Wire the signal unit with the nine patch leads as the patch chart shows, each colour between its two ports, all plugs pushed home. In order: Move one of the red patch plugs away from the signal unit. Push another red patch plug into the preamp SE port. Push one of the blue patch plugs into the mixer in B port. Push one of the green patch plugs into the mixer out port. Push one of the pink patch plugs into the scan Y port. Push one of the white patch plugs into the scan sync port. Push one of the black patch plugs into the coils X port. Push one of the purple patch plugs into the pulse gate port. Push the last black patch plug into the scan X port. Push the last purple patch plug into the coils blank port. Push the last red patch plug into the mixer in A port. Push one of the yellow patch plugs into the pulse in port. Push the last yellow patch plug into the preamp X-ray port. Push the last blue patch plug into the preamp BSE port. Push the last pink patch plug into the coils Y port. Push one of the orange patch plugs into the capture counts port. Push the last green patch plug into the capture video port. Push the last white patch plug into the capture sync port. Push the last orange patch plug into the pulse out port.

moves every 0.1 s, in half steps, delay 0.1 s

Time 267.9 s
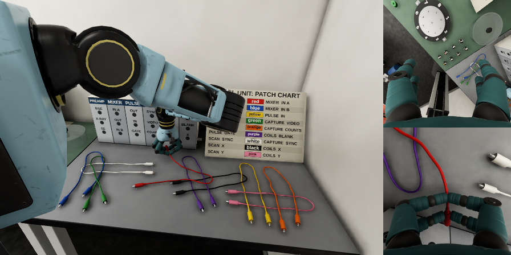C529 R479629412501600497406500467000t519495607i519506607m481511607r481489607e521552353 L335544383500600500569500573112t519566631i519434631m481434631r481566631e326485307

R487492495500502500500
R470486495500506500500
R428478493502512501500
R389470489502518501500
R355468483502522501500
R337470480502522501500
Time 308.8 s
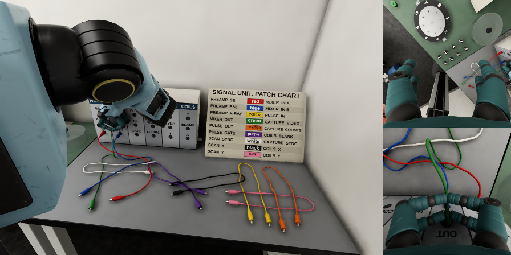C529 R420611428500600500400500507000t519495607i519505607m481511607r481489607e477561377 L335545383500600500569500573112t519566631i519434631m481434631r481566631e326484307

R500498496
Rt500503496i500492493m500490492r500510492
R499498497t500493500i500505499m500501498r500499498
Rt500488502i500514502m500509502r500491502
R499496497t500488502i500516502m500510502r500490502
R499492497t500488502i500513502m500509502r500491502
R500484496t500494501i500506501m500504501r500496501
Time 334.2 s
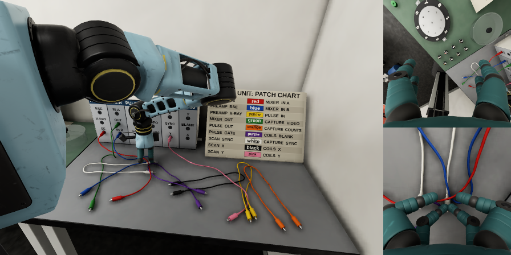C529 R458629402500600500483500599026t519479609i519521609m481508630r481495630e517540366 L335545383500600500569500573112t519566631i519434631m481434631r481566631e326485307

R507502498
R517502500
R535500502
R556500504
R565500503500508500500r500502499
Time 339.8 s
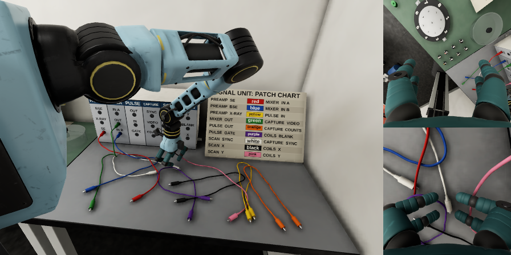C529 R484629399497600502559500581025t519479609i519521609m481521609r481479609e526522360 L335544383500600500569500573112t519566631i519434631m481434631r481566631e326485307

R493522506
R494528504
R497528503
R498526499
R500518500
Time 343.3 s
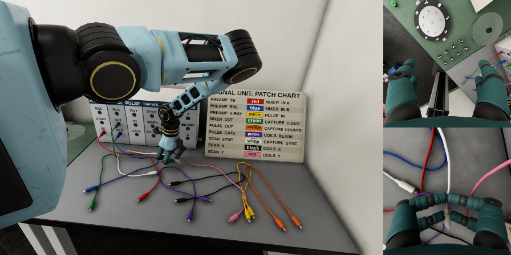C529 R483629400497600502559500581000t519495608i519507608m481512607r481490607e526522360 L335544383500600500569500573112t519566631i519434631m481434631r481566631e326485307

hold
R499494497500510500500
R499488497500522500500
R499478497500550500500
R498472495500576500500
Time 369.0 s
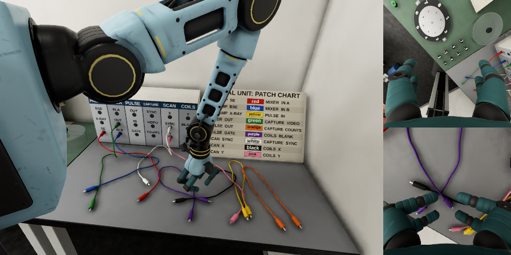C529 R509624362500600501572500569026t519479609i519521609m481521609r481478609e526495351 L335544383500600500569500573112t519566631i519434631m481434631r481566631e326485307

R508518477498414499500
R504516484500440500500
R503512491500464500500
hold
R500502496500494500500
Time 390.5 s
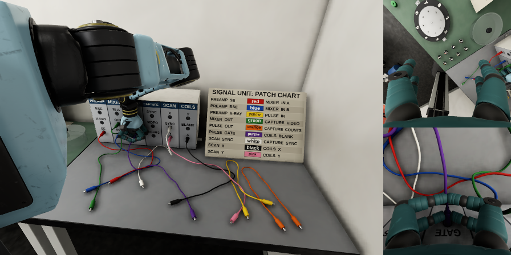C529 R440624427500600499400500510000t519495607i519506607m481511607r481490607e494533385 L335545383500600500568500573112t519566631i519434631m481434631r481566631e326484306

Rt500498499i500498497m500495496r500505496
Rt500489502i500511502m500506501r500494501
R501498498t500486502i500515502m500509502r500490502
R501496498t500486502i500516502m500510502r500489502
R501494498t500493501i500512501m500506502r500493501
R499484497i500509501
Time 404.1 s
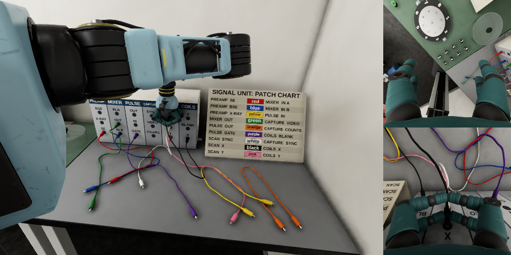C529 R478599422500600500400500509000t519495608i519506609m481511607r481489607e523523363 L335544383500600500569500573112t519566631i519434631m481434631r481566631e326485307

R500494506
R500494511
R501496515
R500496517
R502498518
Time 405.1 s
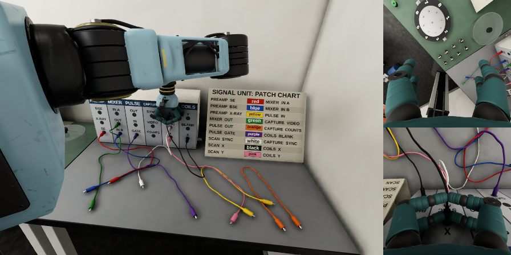C529 R479598424500600500400500509000t519495608i519506609m481511607r481489607e522523365 L335544382500600500569500573112t519566631i519434631m481434631r481566631e326485307

R500498496
R500498494
hold
hold
hold
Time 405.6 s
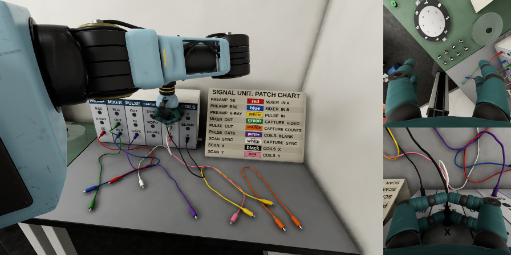C529 R478598423500600499400500509000t519495608i519506609m481511607r481489607e523523364 L335545383500600500568500573112t519566631i519434631m481434631r481566631e326485307

R500498496t500509493i500486489m500489492r500512491
Rt500506496i500490493m500493495r500508495
R500498494t500505496i500491494m500494496r500507496
hold
Rt500506496i500490493m500492495r500508495
Rt500507494i500489491m500490493r500510493
Rt500508493i500487489m500489491r500512491
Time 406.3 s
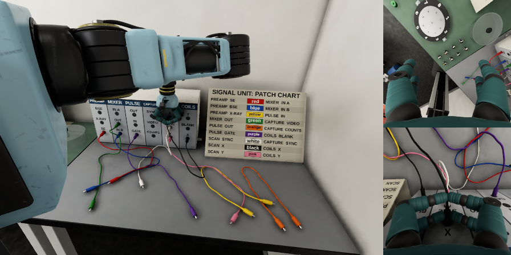C529 R479598423499600499400500509000t519495609i519506609m481511608r481490608e523523364 L335545383500600500569500573112t519566631i519434631m481434631r481566631e326484307

Rt500510492i500485487m500487490r500513490
Rt500510491i500484485m500486488r500514488
Rt500511491m500485488r500514488
Rt500505494i500490490m500490492r500509492
R500498496t500494498i500504497m500501498r500498498
Rt500488500i500514500m500509501r500490501
Rt500488501i500516501m500510501r500490501
R499496497t500490502i500512502m500509502r500491502
R498494499i500505501m500504501r500496501
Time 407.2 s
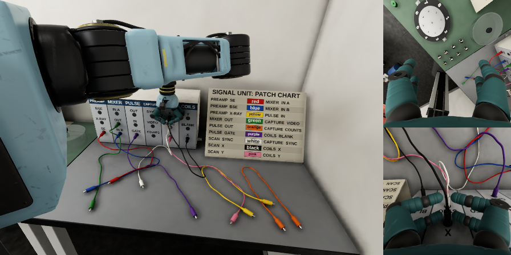C529 R479598423500600499400500509016t519484608i519516608m481517608r481483608e523523364 L335544383500600500569500573112t519566631i519434631m481434631r481566631e326484306

R499486497
R498476493
R499466485
R499460474502496501500
R502468448502478501500
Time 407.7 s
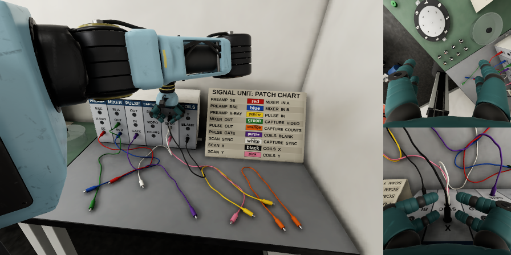C529 R479595422500600500400500509026t519479609i519521609m481521609r481479609e524522363 L335545383500600500569500573112t519566631i519434631m481434631r481566631e326485307

R503478422502452501500
R506492415500424500500e533494446 Le502502501
R506500421501402498500
R509510429499390497500
R511514429499384497500
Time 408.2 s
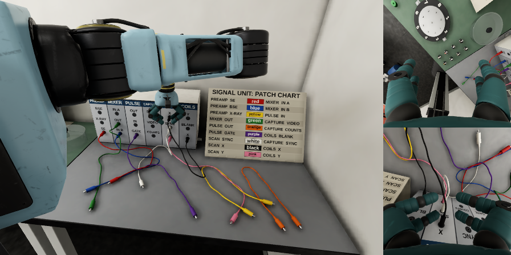C529 R479591410499600501403500474026t519479609i519521609m481521609r481479609e530520353 L335544383500600500569500573112t519566631i519434631m481434631r481566631e326485307

R516518429498384499500
R518520428500384500500e519492447
R523524427501384498500e518490445
R526528429501384498500e516490444
R532532431501384498500
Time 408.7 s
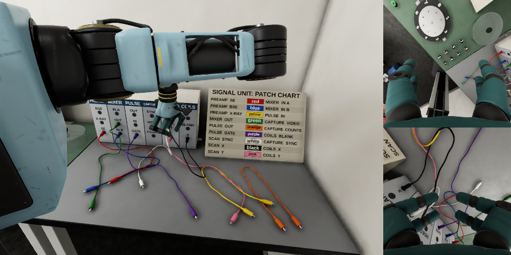C529 R483596394500600501461501408026t519479609i519521609m481521609r481479609e535517340 L335544383500600500569500573112t519566631i519434631m481434631r481566631e326485307

R535536434501386498500
R539540435501386498500
R543542435501386498500e505472451
R548544434501388498500e502472454
R548546433501388498500e501468458
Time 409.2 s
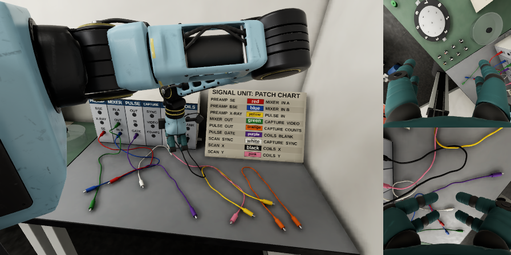C529 R490603382500600502533502406026t519479609i519521609m481521609r481479609e536513331 L335544383500600500569500573112t519566631i519434631m481434631r481566631e326485307

R547550430501388496500e497470469
R545552429503388497500e496466477
R540554425503390497500e493468489
R535554423501390498500e495468502
R524554419501390498500e495478513
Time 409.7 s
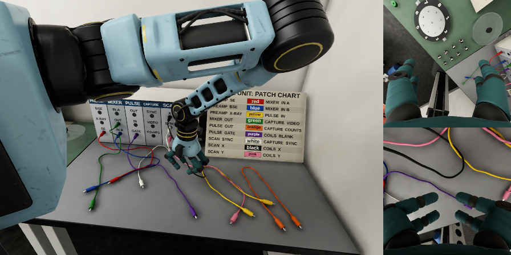C529 R500615367500600503594501465026t519479609i519521609m481521609r481479609e536505325 L335544383500600500569500573112t519566631i519434631m481434631r481566631e326485307

R511554419501394498500e496494522
R502552426501404496500
R497550439501420498500
R497538461501446498500
R499528478500468500500
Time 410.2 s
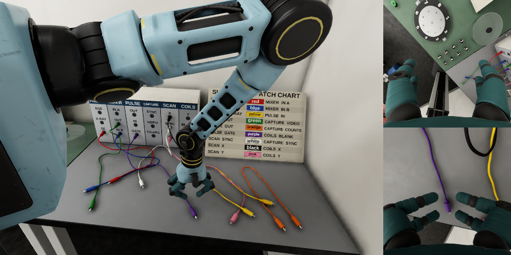C529 R502625354499600504596500528026t519479609i519521609m481521609r481479609e535505329 L335544383500600500569500573112t519566631i519434631m481434631r481566631e326485307

R499516491
R500506496
hold
hold
hold
hold
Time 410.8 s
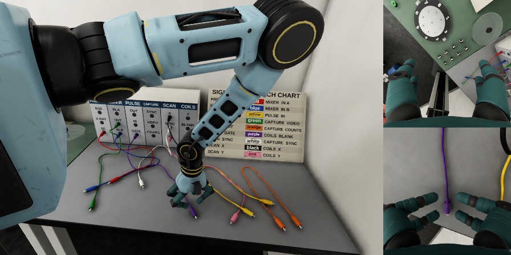C529 R502629351499600503591500541026t519479609i519521609m481521609r481479609e535507331 L335544383500600500569500573112t519566631i519434631m481434631r481566631e326485307

R498500499
hold
R498500499
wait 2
R500506500
R500514500
R502524501
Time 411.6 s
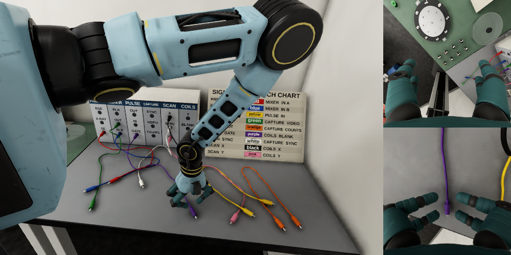C529 R502630352499600503591500541026t519479609i519521609m481521609r481479609e536508332 L335544383500600500569500573112t519566631i519434631m481434631r481566631e326485307

R501528498
R501530498
R499526497
R499518497
R499512497
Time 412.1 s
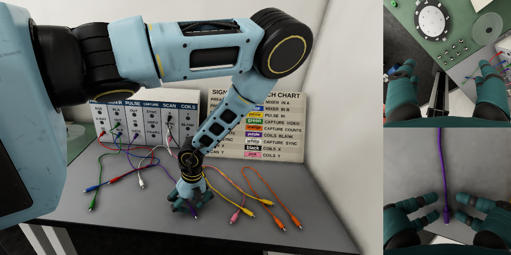C529 R503636352499600503591500541026t519479609i519521609m481521609r481479609e536512336 L335544383500600500569500573112t519566631i519434631m481434631r481566631e326485307

hold
hold
hold
R501502498t500505500i500495500m500495501r500505501
R501504498
R501506498t500505500i500495500
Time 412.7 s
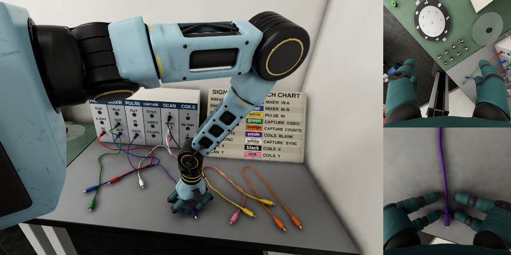C529 R502637352499600503591500541019t519483609i519518609m481518609r481482609e535514337 L335544383500600500569500573112t519566631i519434631m481434631r481566631e326485307

Rt500505500i500495500m500496501r500504501
R501508498t500505500i500495500m500496501r500504501
Rt500505500i500495500m500496501r500504501
R501508498t500505500i500495500m500496501r500504501
Rt500505500i500495500m500502501r500498501
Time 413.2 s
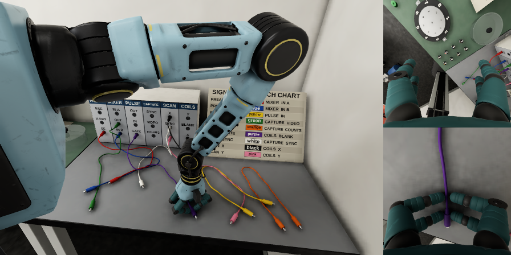C529 R502637352499600503591500541006t519490609i519511609m481513608r481487608e535514337 L335545383500600500569500573112t519566631i519434631m481434631r481566631e326485307

R503510499t500505500i500495500
Rt500505500i500495500
Rt500501499i500497498m500498500r500502500
Rt500505495i500490493m500491495r500509495
R503508499t500509492i500485487m500485490r500515490
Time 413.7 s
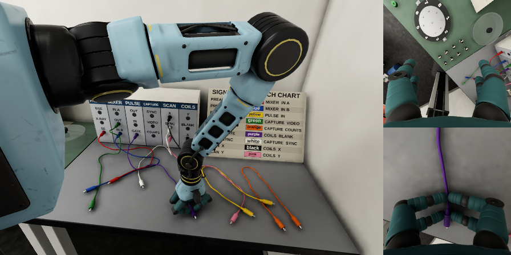C529 R502637352499600503591500541000t519493608i519508608m481512606r481488606e535514337 L335545383500600500569500573112t519566631i519434631m481434631r481566631e326485307

R503504499t500511491i500484486m500484489r500515489
R501498498t500510492i500485487
R501490498t500509493i500486489
R501478498
R501466498r500515489
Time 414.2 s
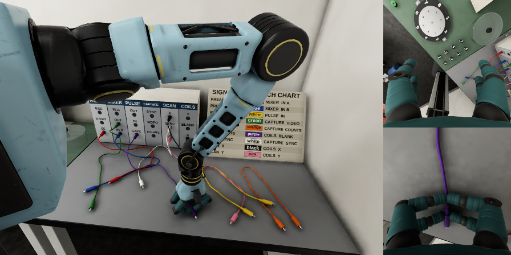C529 R503637352499600503591500541000t519495606i519506606m481511607r481489606e535514337 L335544383500600500569500573112t519566631i519434631m481434631r481566631e326485307

R499458497
R499458497
R499468497t500509493m500485488
R501478498
R498488499i500486488r500515488
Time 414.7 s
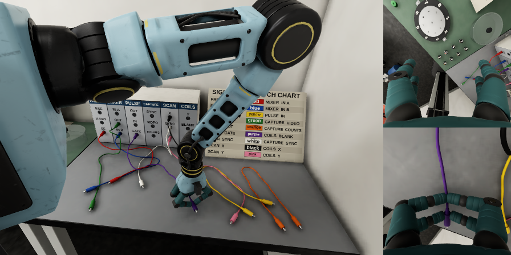C529 R503629352499600503591500541000t519495607i519506607m481511607r481489607e535508333 L335544383500600500569500573112t519566631i519434631m481434631r481566631e326485307

hold
hold
hold
R499494497500510500500
R500488500500522500500e503496480
R503478510502550501500e502496465
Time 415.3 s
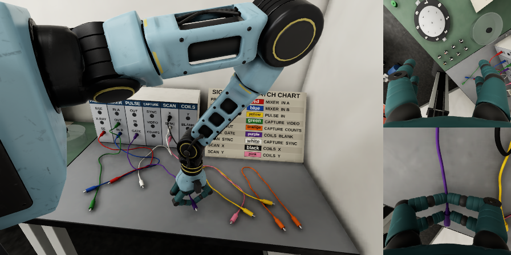C529 R502628352499600503592500539000t519495607i519505607m481511607r481489607e535506332 L335544383500600500569500573112t519566631i519434631m481434631r481566631e326485307

R508468520502576501500e501496456
R510464536502598501500e503500452
R511460545500610500500e503504456
R506462547500616500500e505516459
R499462544500618500500e505524463
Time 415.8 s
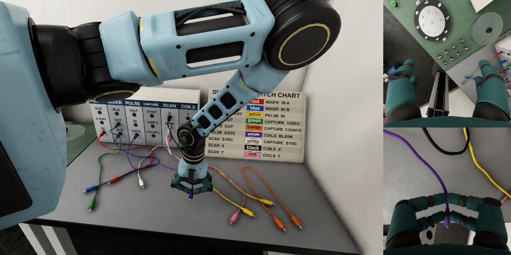C529 R504622358501600504598500481000t519495607i519506607m481511607r481489607e536506323 L335544383500600500568500573112t519566631i519434631m481434631r481566631e326485307

R493464542502618501500e505532470
R488466538502618501500e504532482
R485468539502618501500e504540489
R482472538502618501500
R480474537502618501500
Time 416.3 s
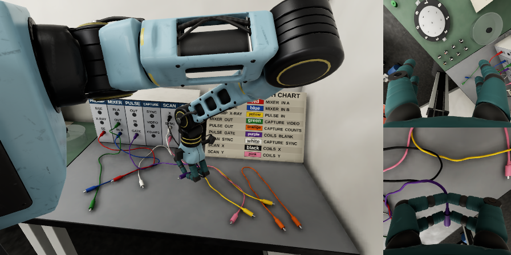C529 R503615367503600503551501414000t519495607i519505607m481511607r481489607e537511318 L335544383500600500569500573112t519566631i519434631m481434631r481566631e326485307

R479476535502618501500e503538514
R479478535501618503500e502538518
R479482535501620503500e501538522
R482484538501620503500e501534526
R484486539501618503500e497536531
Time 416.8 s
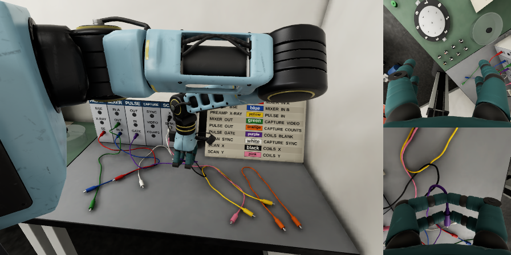C529 R498610376503600500461501408000t519495607i519505607m481511607r481489607e537521321 L335545383500600500569500573112t519566631i519434631m481434631r481566631e326485307

R487488546501618503500e497532537
R490492550501618503500e495530541
R494494557501618503500e495522549
R496496563501616503500e495518549
R499498578502604501500e491514565
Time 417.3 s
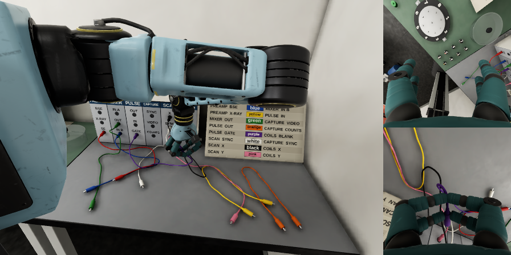C529 R496609387501600499405500467000t519495607i519505607m481511607r481489607e537526329 L335544383500600500569500573112t519566631i519434631m481434631r481566631e326485307

R501502594502586501500e486508578
R503506608502556501500e479502592
R504508610
R506508594
R505506572504502500500
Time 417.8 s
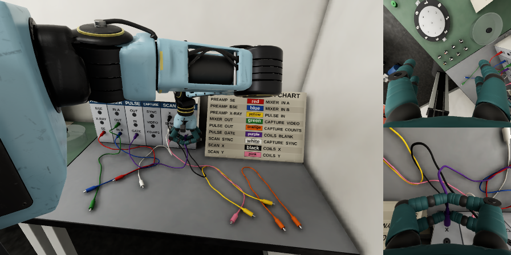C529 R497610406500600498400500507000t519495607i519505607m481511607r481489607e534527343 L335544383500600500569500573112t519566631i519434631m481434631r481566631e326485307

R503502544
R502500524
hold
hold
hold
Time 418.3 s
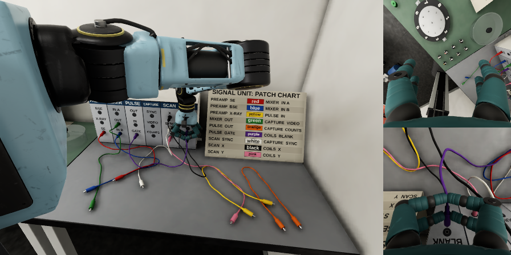C529 R497611414500600500400500507000t519495607i519505607m481511607r481489607e530525352 L335544383500600500569500573112t519566631i519434631m481434631r481566631e326484307

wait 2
R499500502
R499500508501502498500
R500500513
R501498515
R500498513
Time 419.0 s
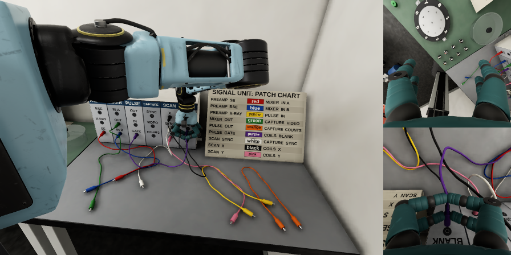C529 R497611415500600500400500508000t519495607i519505607m481511607r481489607e530525353 L335544383500600500569500573112t519566631i519434631m481434631r481566631e326485307

R501498509
hold
R499498502
hold
R500498500
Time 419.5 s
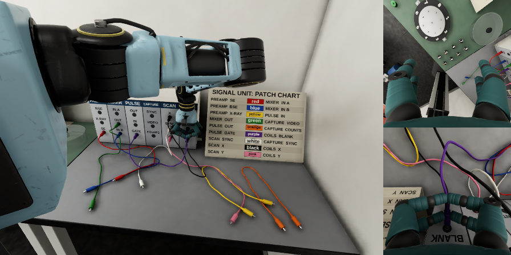C529 R498611418500600500400500508000t519495607i519505607m481511607r481489607e529524355 L335544383500600500569500573112t519566631i519434631m481434631r481566631e326484307

R500498500
R500498500
R500498500
R500498500
R500498500
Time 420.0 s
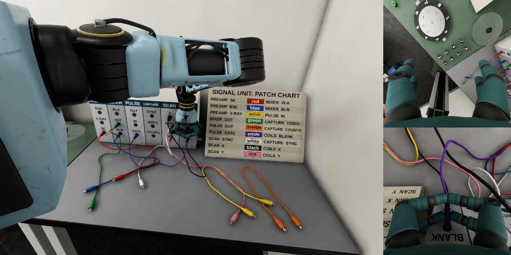C529 R498611418500600500400500508000t519495607i519505607m481511607r481489607e529524355 L335544383500600500569500573112t519566631i519434631m481434631r481566631e326485307

R499498502
hold
R499498502
R499498504
R500498504
hold
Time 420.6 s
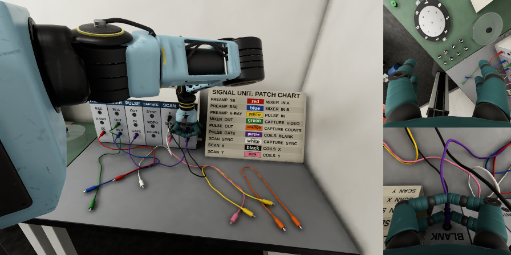C529 R498611419500600500400500508000t519495607i519505607m481511607r481489607e528524356 L335544383500600500569500573112t519566631i519434631m481434631r481566631e326485307

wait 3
R500498504
R499498508
R500498513
R501500515
R502500518
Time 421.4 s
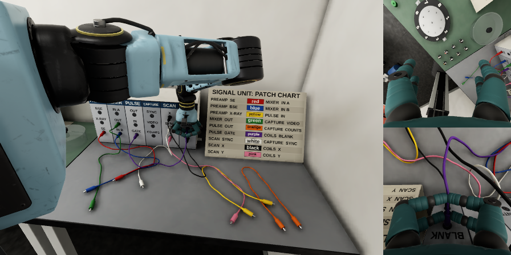C529 R498611420501600500400501508000t519495607i519505607m481511607r481489607e528524357 L335544383500600500569500573112t519566631i519434631m481434631r481566631e326485307

R502500518
R501498520
hold
R500498511
R500498506
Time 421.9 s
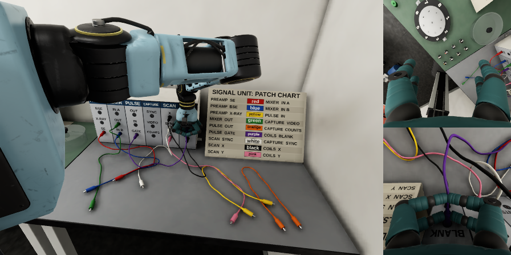C529 R498611421501600500400501508000t519495607i519505607m481511607r481489607e527524358 L335544382500600500569500573112t519566631i519434631m481434631r481566631e327485307

R500498500
R499498497
R498498493
hold
hold
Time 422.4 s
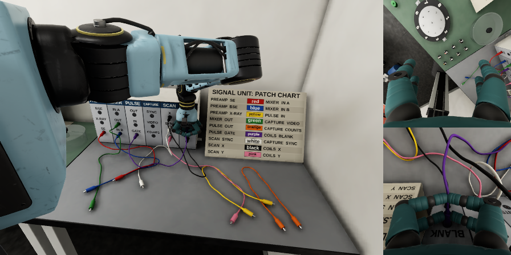C529 R498611421501600500400501508000t519495607i519505607m481511607r481489607e528524357 L335545383500600500568500573112t519566631i519434631m481434631r481566631e326485307

hold
R499498497
Rt500503496i500493493m500490492r500510493
Rt500493501i500505500m500501499r500499499
Rt500487502i500514502m500509502r500491502
R499496497t500488502i500516503m500510502r500490502
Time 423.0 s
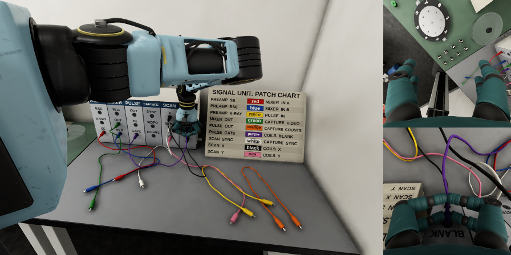C529 R498611421500600500400500508001t519491607i519508607m481513607r481488607e528524357 L335544383500600500568500573112t519566631i519434631m481434631r481566631e326484307

R499494497t500489502i500513502m500509502r500490502
R499484497t500495501i500506501m500504501r500495501
R500476496t500498500i500501500r500499500
R499464491
R495454483
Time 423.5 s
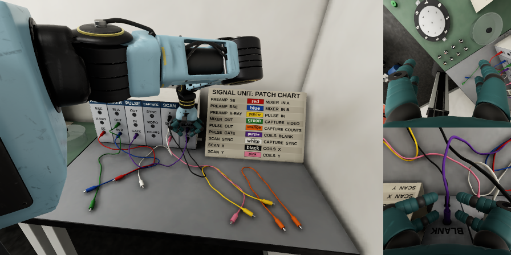C529 R498609421500600500400500508027t519479609i519522609m481521609r481478609e528524356 L335544383500600500569500573112t519566631i519434631m481434631r481566631e326484307

R480446450500494500500
R458444416500484500500
R441458399498456499500
R427476403498426499500
R417494412498406499500
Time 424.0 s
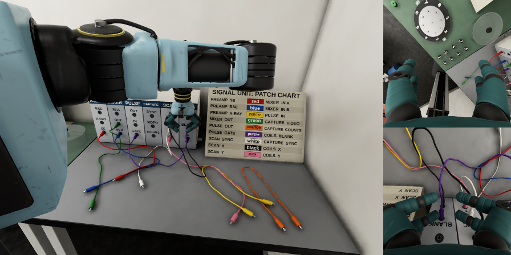C529 R493600410501600501400501499026t519479609i519521609m481521609r481479609e532525347 L335544383500600500569500573112t519566631i519434631m481434631r481566631e326485307

R408504421497398501500
R397510426497396501500
R391512432497396501500
R386516439497396501500
R384518444497398501500
